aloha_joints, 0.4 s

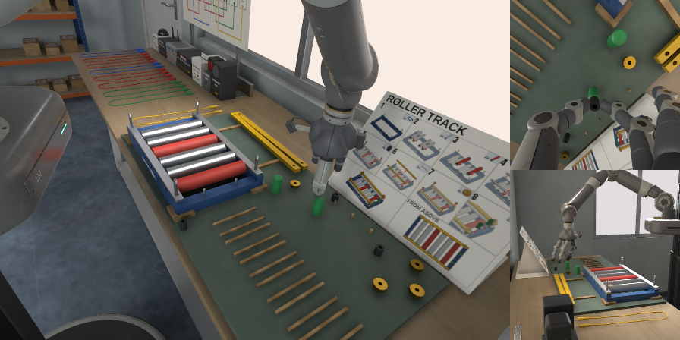R joints 11 55 31 89 -49 51 -35, 664 121 924, 2 2 -100, 55 83 3, 12, tips 0 -19 175, 30 102 173, 0 16 178, -30 95 176. Torso joints 871. Base. Camera 341 -391 1363, 24 78 -58, 97 -24 8
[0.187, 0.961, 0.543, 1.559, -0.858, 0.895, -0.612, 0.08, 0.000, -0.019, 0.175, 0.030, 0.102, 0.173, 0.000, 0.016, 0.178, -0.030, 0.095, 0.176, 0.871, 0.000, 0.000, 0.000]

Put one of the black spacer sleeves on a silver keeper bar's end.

[0.027, 0.892, 0.541, 1.650, -0.821, 0.857, -0.360, 0.00, 0.000, -0.009, 0.171, 0.030, 0.096, 0.176, 0.000, -0.001, 0.171, -0.030, 0.095, 0.175, 0.871, 0.000, 0.000, 0.000]
